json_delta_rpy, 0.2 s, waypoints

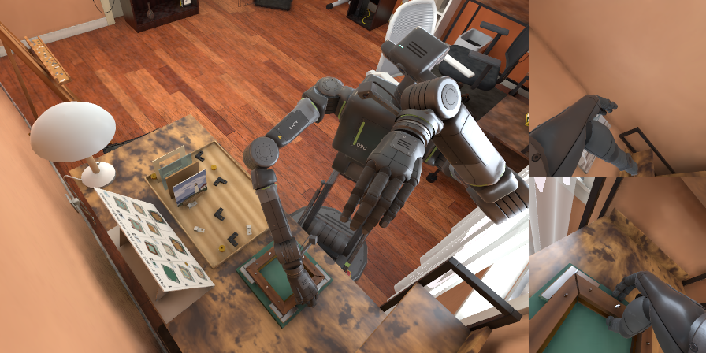R 501 41 40, -1 -1 -100, 28 96 -1, 36, tips 14 21 124, 24 72 125, 7 72 125, -10 41 65, -21 40 58. L 569 40 710, 59 0 -81, -81 0 -59, 96, tips 15 12 123, 21 -106 124, 4 -106 125, -13 -107 122, -28 -104 102. Base. Camera 893 35 1145, -53 -27 -81, -56 82 8

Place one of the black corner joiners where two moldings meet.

{"right": {"position": {"x": 0.1, "y": 0.2, "z": 20.1}, "rotation": {"roll": 0.6, "pitch": -0.2, "yaw": -0.4}, "grip": 0.37, "thumb": {"thumb_x": -0.1, "thumb_y": 0.0, "thumb_z": 0.0}, "index": {"index_x": 0.0, "index_y": 0.1, "index_z": 0.0}, "middle": {"middle_x": 0.0, "middle_y": 0.1, "middle_z": 0.0}, "ring": {"ring_x": 0.0, "ring_y": 0.0, "ring_z": 0.2}, "little": {"little_x": 0.0, "little_y": -1.0, "little_z": 1.0}}, "left": {"position": {"x": -0.3, "y": -0.6, "z": 0.2}, "rotation": {"roll": 0.2, "pitch": 0.1, "yaw": 0.0}}, "base": {"forward": 0.9, "left": 0.4, "turn_left": 0.0}}
